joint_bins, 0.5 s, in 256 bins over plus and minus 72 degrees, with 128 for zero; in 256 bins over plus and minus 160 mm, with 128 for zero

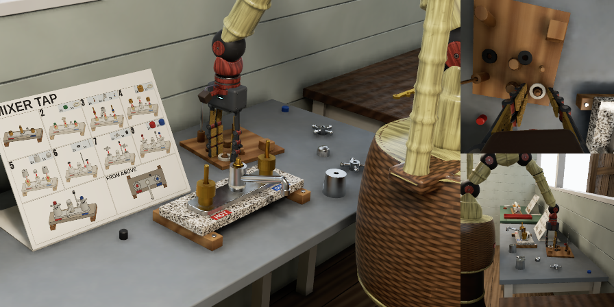R joints -14 33 36 81 0 30 91, 606 141 33, 0 0 -100, -97 -23 0, 47. Torso joints 294. Base. Camera -809 1242 810, 72 -57 -40, -60 -80 4

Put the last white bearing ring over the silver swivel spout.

128 128 128 128 128 128 128 14 128 128 128 128
